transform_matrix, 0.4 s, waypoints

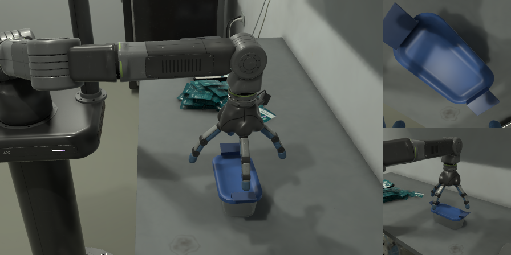R 300 529 113, 0 0 -100, 100 0 0, 150, tips 0 -102 137, 101 0 137, 0 101 137, -101 0 137. Camera 1118 356 727, -84 7 -54, 8 100 0
matrix: 0.002 1.000 0.000 0.300 1.000 -0.002 -0.004 0.529 -0.004 0.000 -1.000 0.113; gripper: 0.150; thumb: 0.000 -0.102 0.137; index: 0.101 0.000 0.137; middle: 0.000 0.101 0.137; ring: -0.101 0.000 0.137

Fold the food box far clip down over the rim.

matrix: 0.000 1.000 0.000 0.300 1.000 0.000 -0.003 0.528 -0.003 0.000 -1.000 0.098
